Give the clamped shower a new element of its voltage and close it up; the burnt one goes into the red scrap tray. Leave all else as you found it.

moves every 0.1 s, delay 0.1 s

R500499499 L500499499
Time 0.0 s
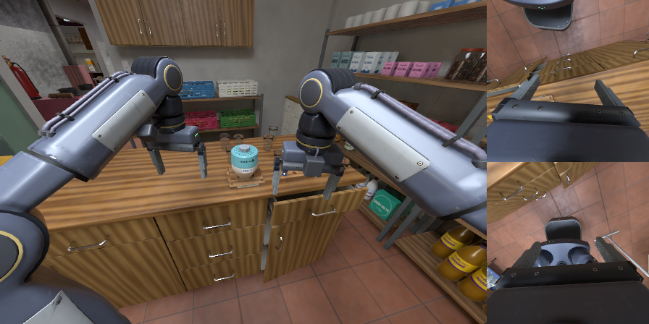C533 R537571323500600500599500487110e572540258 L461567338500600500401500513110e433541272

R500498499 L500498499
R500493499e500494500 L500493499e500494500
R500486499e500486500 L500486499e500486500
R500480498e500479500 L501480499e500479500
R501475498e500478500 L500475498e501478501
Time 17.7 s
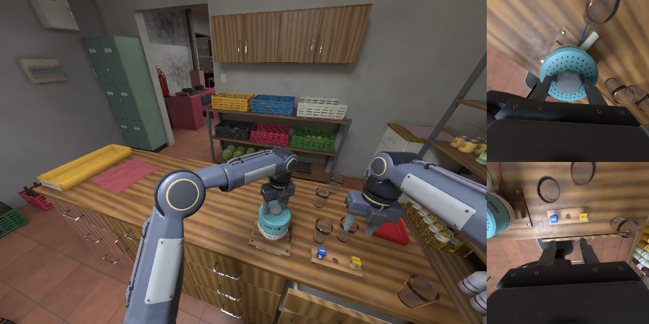C533 R587611325500600500595500470047e582542247 L532626357500600500599500511066e467561314

L499500499500555500500
L499499499499552500500
L499499499500546500460
L499499499500531500460
L499500499500517500460
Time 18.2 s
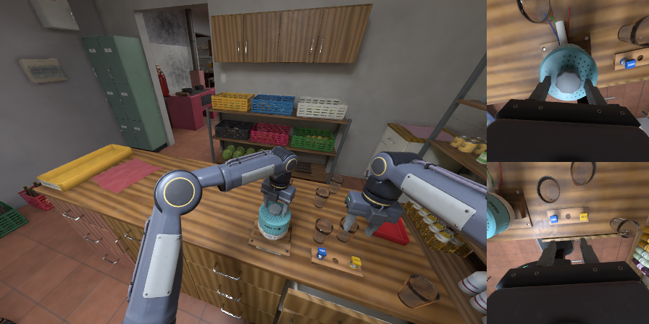C533 R587611325500600500595500470047e582542247 L532626357499600500576500435066e465564317

L499500499500507500500
L499499499500502499460
L499499499500500499460
L499499499500500500490
L499499499500500500490
L499499499500500499490
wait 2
L499499499500495500500
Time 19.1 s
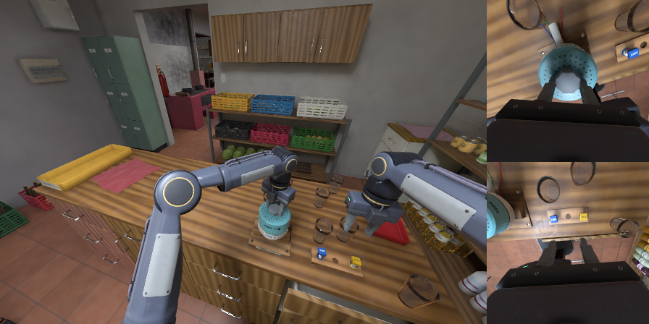C533 R587611325500600500595500470047e582542247 L532626357499600500571500430046e465565318

L499499499500489500500
L499499499500475500500
L499499499500461500500
L499499500500451500500
L498499500501446500500
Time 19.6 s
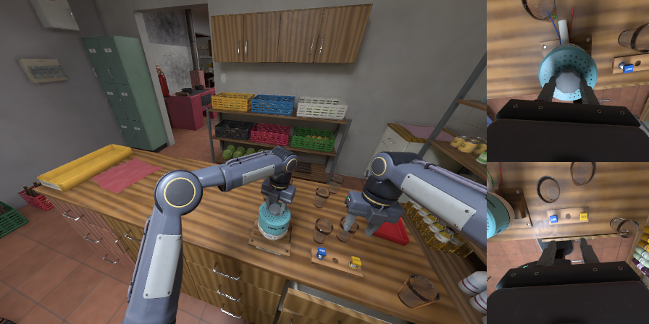C533 R587611325500600500595500470047e582542247 L532626357499600500593500464046e466563316

L498498500501444500500
L497498500501444500500
L497498500501443500500
L496498500501443500500
L496498500501443501500
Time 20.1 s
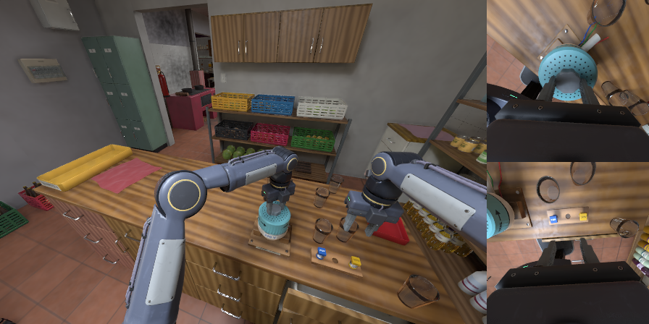C533 R587611325500600500595500470047e582542247 L533625357500600499587500549046e468560312

L495498499501443501500
L495498499501443501500
L495498499500444501500
L494498498500444501500
L494498498500445501500
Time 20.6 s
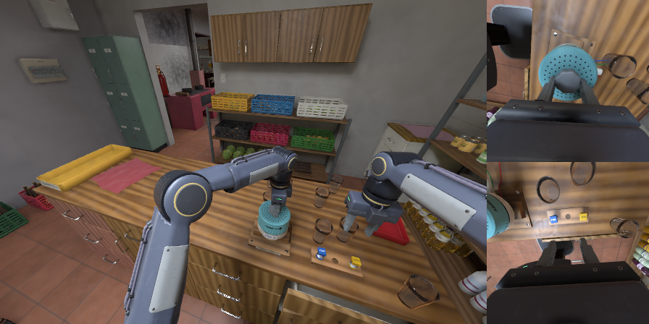C533 R587611325500600500595500470047e582542247 L533625357501600500496500600046e472557307

L494498497500444501500
L494498497500444501500
L495498496500444501500
L495498496499443501500
L495497495499444501500
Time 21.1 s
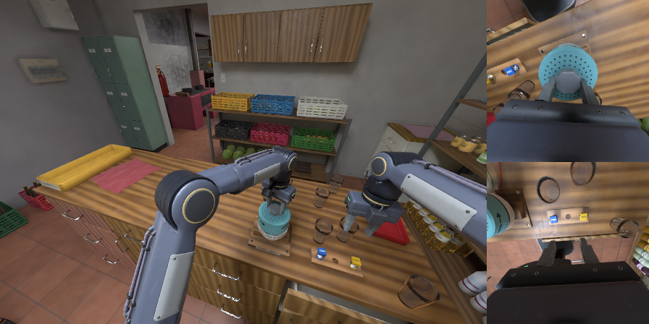C533 R587611324500600500595500470047e582542246 L533625358501600500414501551046e477554302

L496497495499444501500
L496497495499444501500
L496497495499443501500
L497497495499443501500
L498497495499444500500
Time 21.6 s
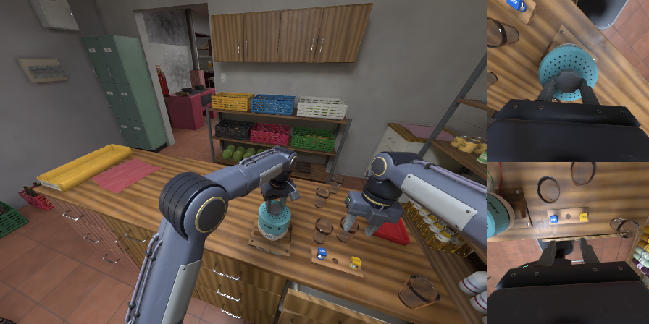C533 R587611324500600500595500470047e582542246 L532625358500600501410501456046e482553297

L498497495499443500500
L498497495499444500500
L499497496499444500500
L499497496499445500500
L499497497499445500500
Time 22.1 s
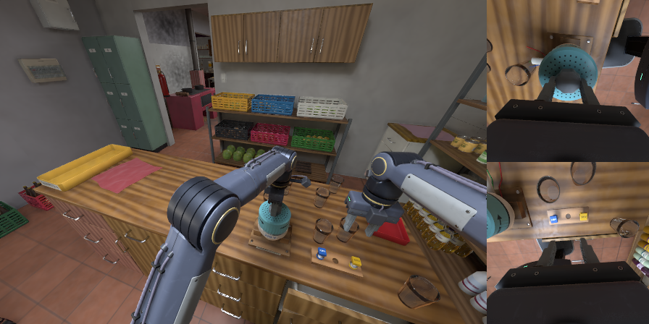C533 R587611324500600500595500470047e582542247 L532625357500600501479500402046e487553294

L499497497500445500500
L499497498500447500500
L499497498500453500500
L499497499500468500500
L499497499500483500500
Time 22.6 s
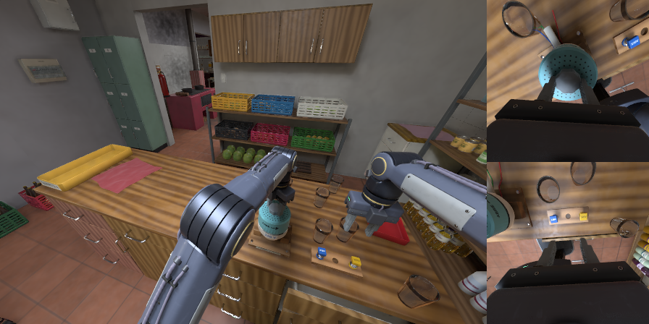C533 R587611325500600500595500470047e582542247 L532625357499600500570500428046e493554290

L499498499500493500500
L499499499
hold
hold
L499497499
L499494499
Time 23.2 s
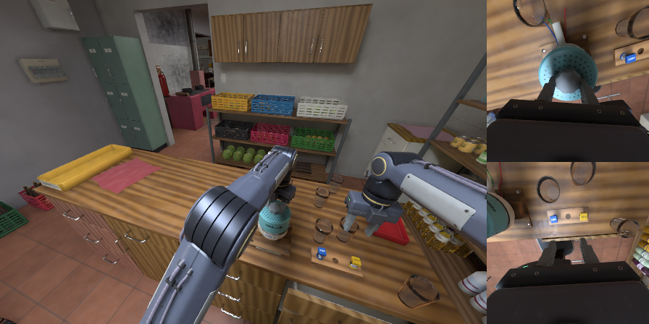C533 R587611325500600500595500470047e582542247 L532624357499600500577500436046e494554290

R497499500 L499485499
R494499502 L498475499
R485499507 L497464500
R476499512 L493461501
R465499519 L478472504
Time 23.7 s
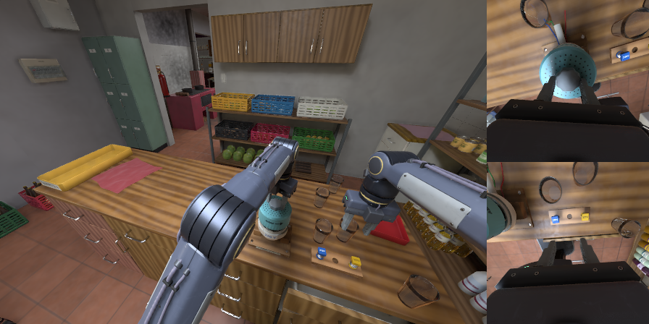C533 R584611327500600500595500470047e581542250 L532613357499600500576500436048e492553290

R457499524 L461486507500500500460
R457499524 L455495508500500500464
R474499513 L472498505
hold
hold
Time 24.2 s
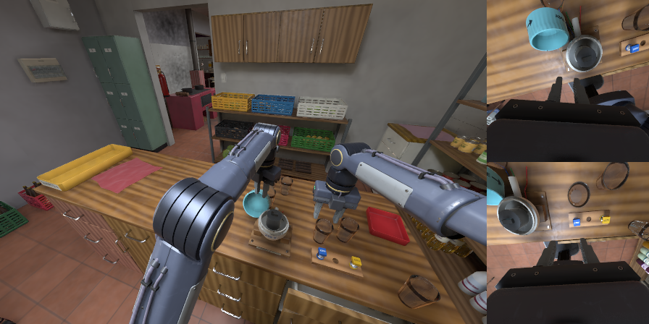C533 R568611336500600499595500470047e578542259 L518607360500600500577500436008e485550289

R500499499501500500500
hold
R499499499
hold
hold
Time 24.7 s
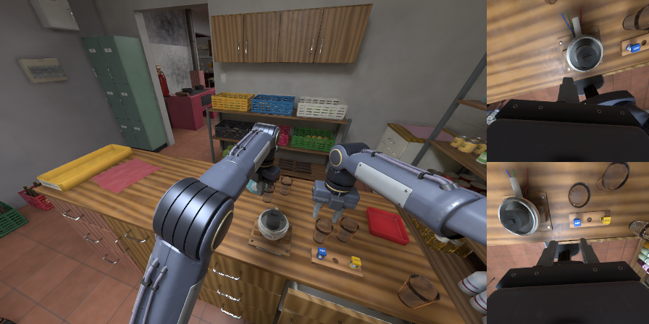C533 R568611336500600500595500470047e578542259 L518607360499600500576500436000e484550289

hold
L499500501
L500502504502499499513
L502507511505498497500
L504511520508496494533
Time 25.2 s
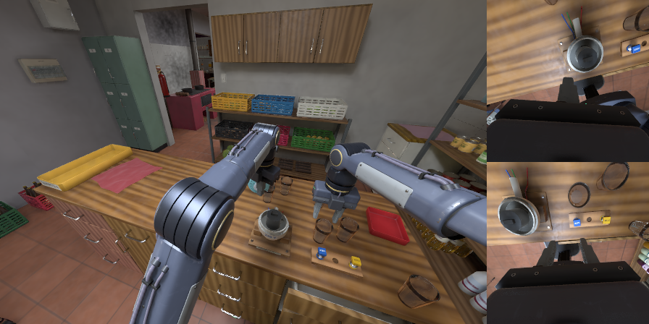C533 R568611336500600500595500470047e578542259 L518608362500600502577501436000e484550290

L506518531512495492500
L508523540515493490535
L510526545517492489500
L510525547517492488527
L510525547518492488500e510511511
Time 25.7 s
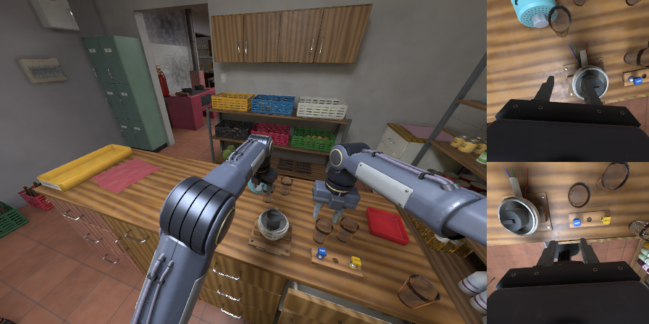C533 R568611336500600500595500470047e578542259 L522619380514596525584502445061e486553294

L509523544517492489516e514513510
L507518535514493491500e515513508
R499499499 L504513527511495493500e513511507
L502507516507497496500
L501503507504499498500
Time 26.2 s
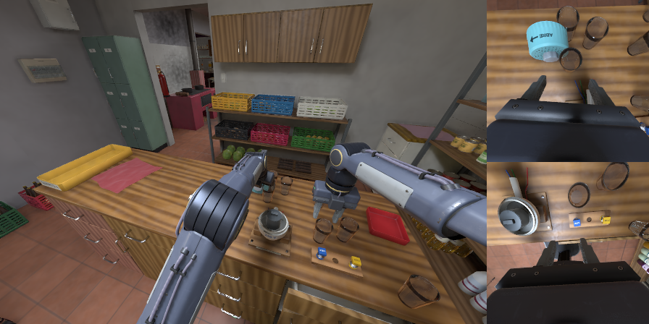C533 R568610336500600500595500470047e578542259 L526628398524585547589500455085e491557298

hold
L499500500
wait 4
L500499499
hold
hold
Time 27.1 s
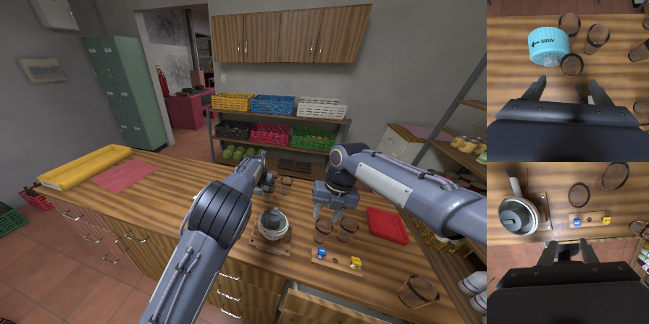C533 R568611336500600500595500470047e578542259 L527629400525583550590500456085e492558298

hold
L500500500500499500500
L502502501499498500497
L506507506498496500500e516515506
L510513511497493501500e524525510
L513518514496491502500e531535513
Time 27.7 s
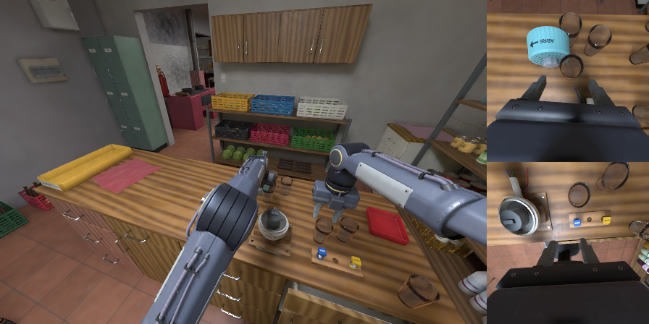C533 R568610336500600500595500470047e578542259 L529632403521585549592499461081e498564300

L513519515496490502497e539547513
L511519513497493501500e536548511
L510519511498497501500e525542510
L505518510e512530511
L502517509e505522510
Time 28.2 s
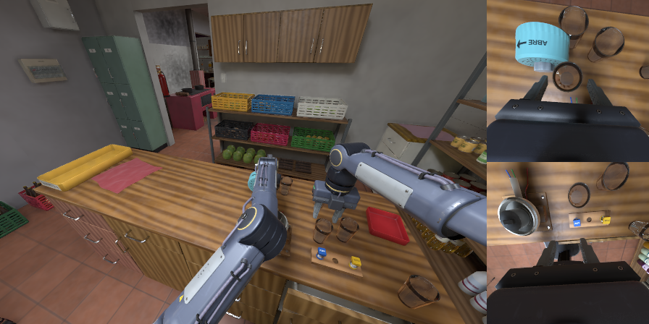C533 R568611336500600500595500470047e578542259 L535643410514588546596500471078e512584306

L501511506e502515507
L500505503
L499501500
hold
hold
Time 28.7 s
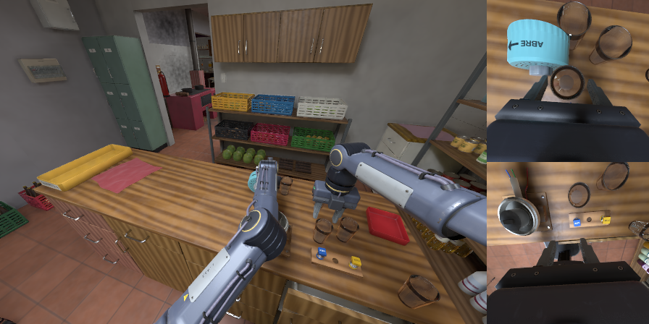C533 R568611336500600500595500470047e578542259 L535646412514588546596500471078e512588308

L499499499500500499497
hold
L499499500
hold
L499499499501500500497
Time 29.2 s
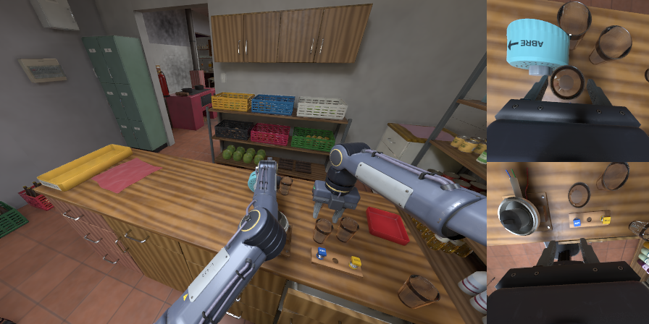C533 R568611336500600500595500470047e578542259 L535646412515588546596499471075e512588308

L499499499501500500497
L499499499500500500497
L499499499500500500497
L499500499500500500497
L499499499500500500497
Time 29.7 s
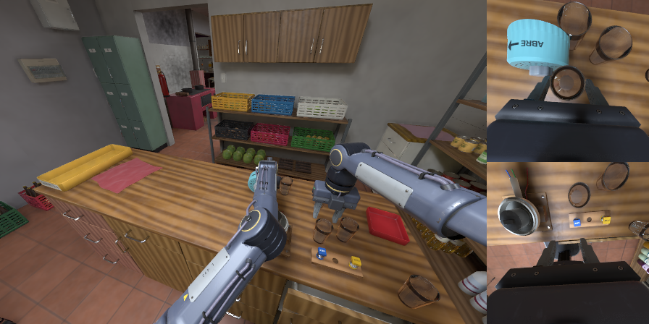C533 R568611336500600500595500470047e578542259 L535646412515587547596500471068e512588307

L499499499500500500497
L499499499500500500497
hold
L499499499500500500497
L498499499500500500497
L498499499500500500497
hold
L499499499
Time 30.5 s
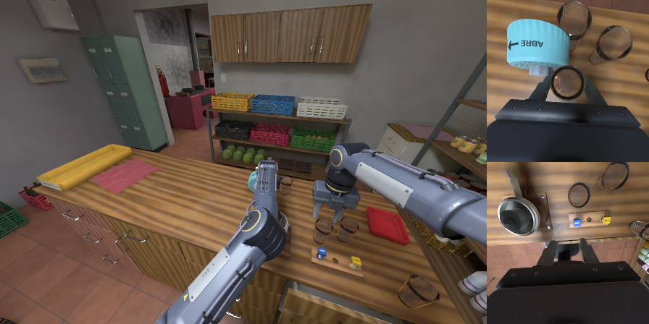C533 R568611336500600500595500470047e578542259 L535646412514587546596500471066e512588308

hold
L499499499500500500497
L499498497
L499497495
L499495488
L498495481500501500500
L498495473500503500500
L497497469500504500500
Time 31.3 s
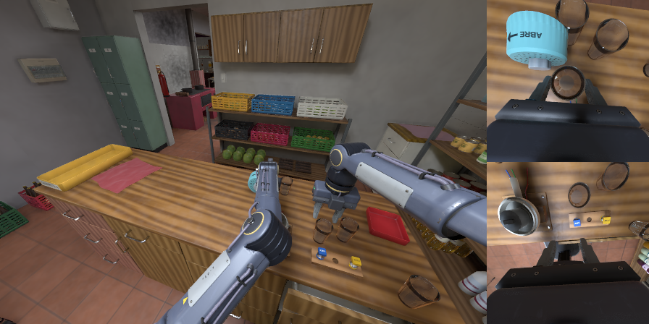C533 R568611336500600500595500470047e578542259 L535645405515587546595500469066e514582301

L498500473500503500500
L498503480500502500500
L498502490
L498502495500500500516
hold
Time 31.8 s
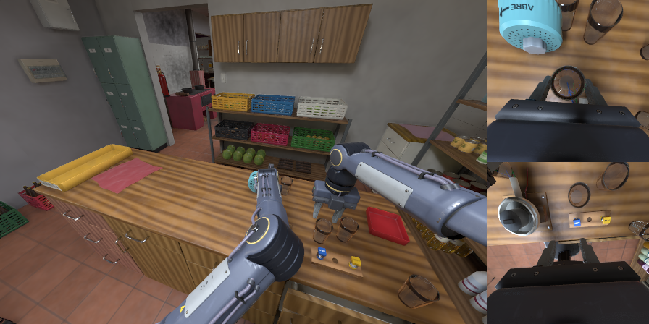C533 R568611336500600500595500470047e578542259 L535646397517587546594500466066e516577294

hold
hold
L499500499
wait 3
L499497499
L499493499e502502499
L498483500
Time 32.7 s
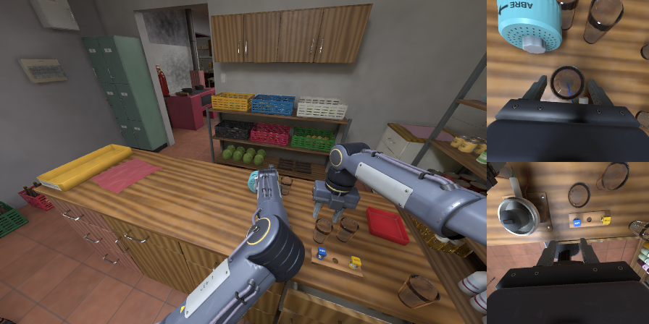C533 R568611336500600500595500470047e578542259 L535646396517587546594500466082e516577293

L495475503501499500493
L483479515502497499500
L470488528503494499487
L464498535503492499500
L469504533503493499500
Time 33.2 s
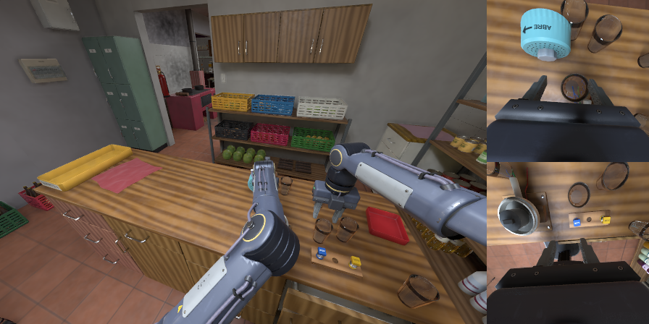C533 R568611336500600500595500470047e578542259 L527638404515586549596500472069e512577299

L482511525502496499500
L494516517
L501514509
L501508504
L499501501
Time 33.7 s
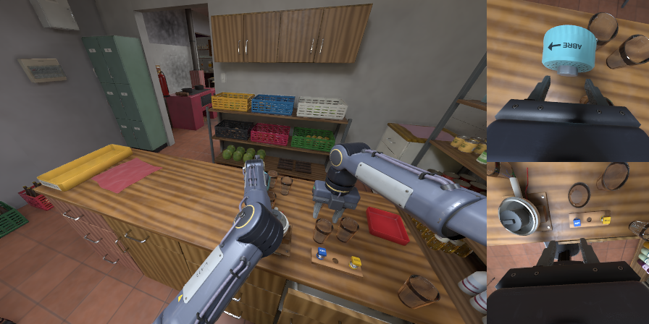C533 R568611336500600500595500470047e578542259 L521644414513585551597500476069e510582307

L499500500
hold
hold
L499500500
L499502501
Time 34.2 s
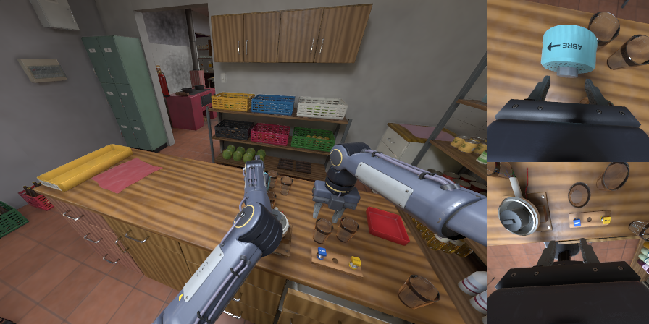C533 R568611336500600500595500470047e578542259 L521645415513585551597500476069e509583307

L500508504
L501514508
L501517510
L501515510
L501510506
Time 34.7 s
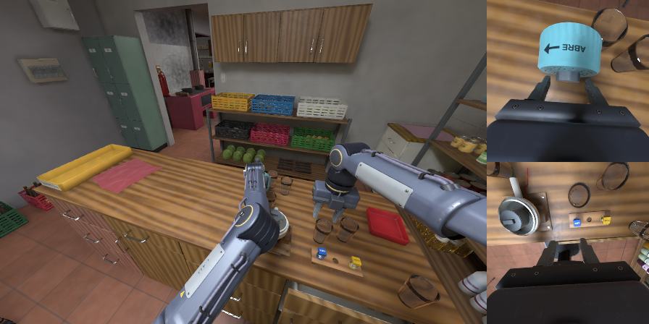C533 R568611336500600500595500470047e578542259 L522651419513585551597500476069e509587311

L500505502
L500501500
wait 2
L498499499500500500460
L498499499500500500460
L499499499501500500460
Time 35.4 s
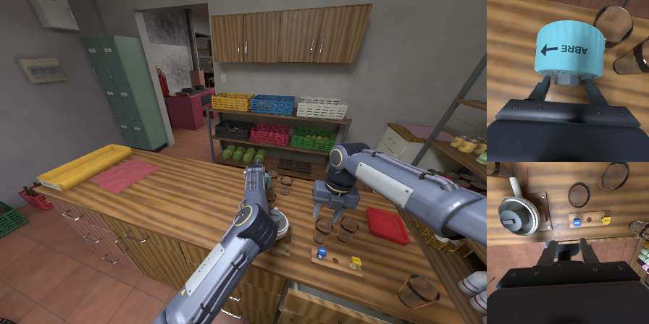C533 R568611336500600500595500470047e578542259 L522653420513585551597500476069e508590313

hold
L500499499500500500460
L499499499500500500460
L499499499500500500490
L499499499500500500490
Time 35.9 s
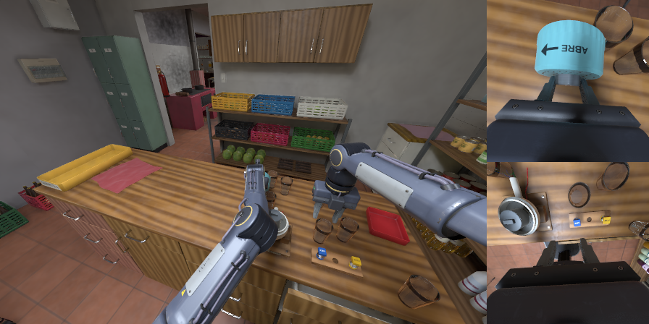C533 R568611336500600500595500470047e578542259 L522653420513585552597500476046e509589312

L499499499500500500490
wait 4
L498498499
L497495498
L493487497
L488481496500501501500
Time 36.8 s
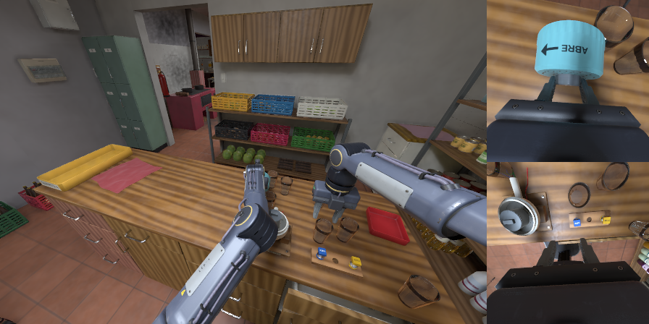C533 R568611336500600500595500470047e578542259 L522652420513585552597500476046e508588312

L481478495501505505500e497488496
L475481494501510510500
L467484493502516516500
L461487492503521521500
L458488491503524524500
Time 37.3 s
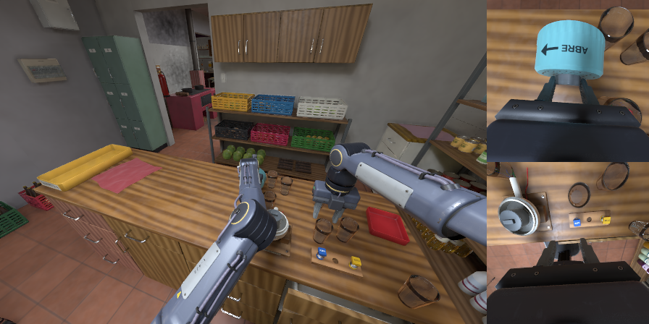C533 R568611336500600500595500470047e578542259 L509643417507585552590517460046e506580309

L459488491503524525500
L463490490503524525500
L470492489503524524500
L478494486503524524500
L483496484503524525500
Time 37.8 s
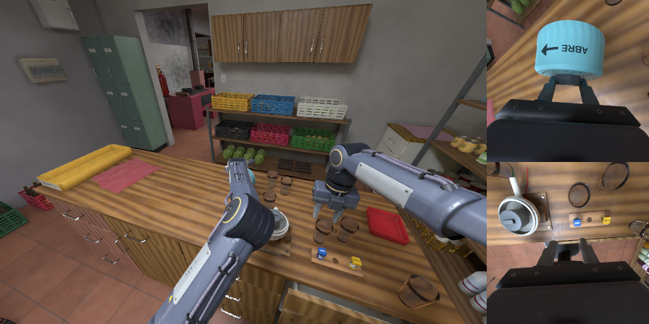C533 R568611336500600500595500470047e578542259 L491638413494582556551551431046e504571303

L487498483503525525500
L488499484503525525500
L488499484503524525500
L488498484503524525500
L489498484502524524500
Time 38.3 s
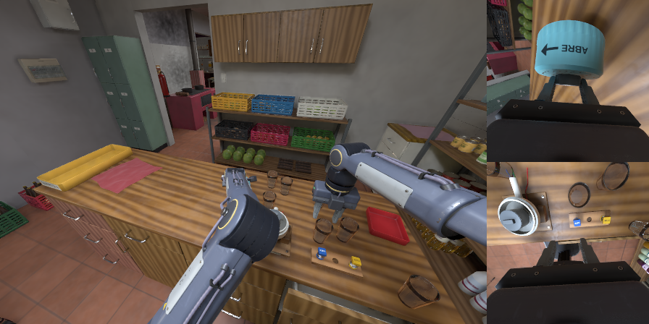C533 R568611336500600500595500470047e578542259 L485638405485574566491565425046e503563294

L489499484502524524500
L490501485503524525500
L492502486503524524500
L492503486503525524500
L492504487503524524500
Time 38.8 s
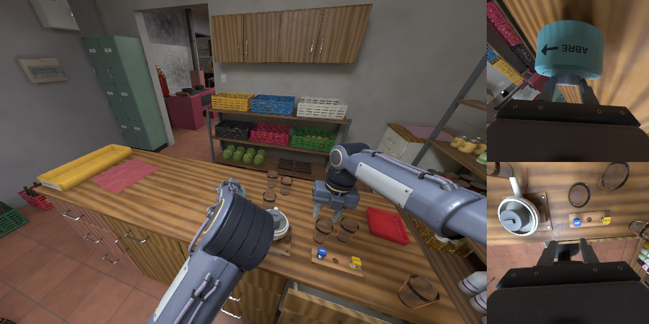C533 R568611336500600500595500470047e578542259 L481638398485565575440554441046e499558289

L493506487503524524500
L495508488503524524500
L496508489503523523500
L496508489502522522500
L497507491502518519500
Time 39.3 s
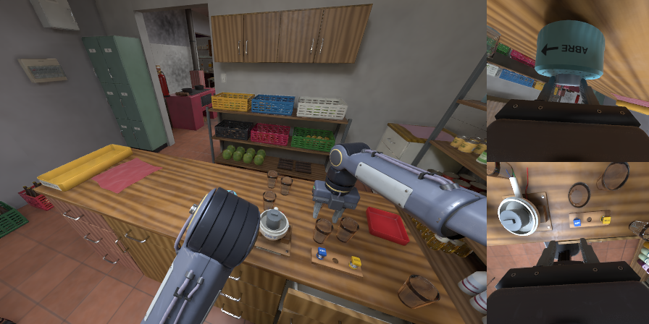C533 R568611336500600500595500470047e578542259 L478642392494555583403518481046e494554289

L497505493502514514500
L498503495501508508500
L498501497500504504500
hold
hold
